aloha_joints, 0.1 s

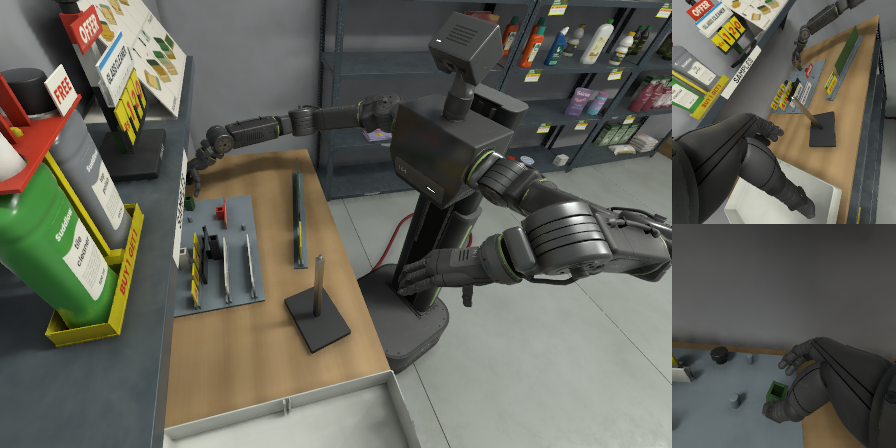R joints 56 54 -49 63 65 -43 53, 686 -437 922, 35 45 -82, 79 -62 0, 45, tips 13 10 105, 20 68 105, 5 68 105, -9 33 55, -17 33 50. L joints 138 68 -114 87 128 -81 -36, 483 340 1183, 1 0 -100, -54 84 0, 81, tips 13 10 103, 18 -89 104, 3 -90 105, -11 -90 102, -24 -88 86. Torso joints 695. Base. Camera 811 470 1609, -46 -55 -70, -81 58 7
[2.402, 1.193, -1.997, 1.526, 2.234, -1.413, -0.635, 1.00, 0.013, 0.010, 0.103, 0.018, -0.089, 0.104, 0.003, -0.090, 0.105, -0.011, -0.090, 0.102, -0.024, -0.088, 0.086, 0.986, 0.939, -0.853, 1.094, 1.127, -0.754, 0.919, 0.56, 0.013, 0.010, 0.105, 0.020, 0.068, 0.105, 0.005, 0.068, 0.105, -0.009, 0.033, 0.055, -0.017, 0.033, 0.050, 0.695, 0.000, 0.000, 0.000]

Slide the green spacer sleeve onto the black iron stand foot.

[2.402, 1.192, -1.997, 1.525, 2.234, -1.413, -0.635, 1.00, 0.013, 0.010, 0.103, 0.018, -0.089, 0.104, 0.003, -0.090, 0.105, -0.011, -0.090, 0.102, -0.024, -0.088, 0.086, 0.964, 0.923, -0.853, 1.067, 1.130, -0.720, 0.902, 0.46, 0.013, 0.015, 0.105, 0.020, 0.063, 0.105, 0.005, 0.063, 0.105, -0.009, 0.033, 0.055, -0.018, 0.033, 0.050, 0.695, 0.000, 0.000, 0.000]
